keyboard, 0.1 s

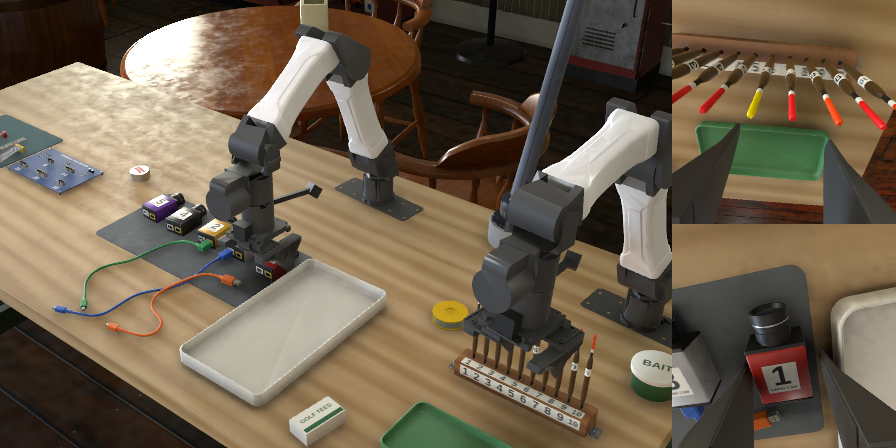R -125 900 1326, -1 100 -4, 78 -1 -62, 60. L 259 799 928, -6 100 -4, 69 2 -72, 75. Camera 927, -1 53 85, 100 2 0

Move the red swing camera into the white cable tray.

R> x4
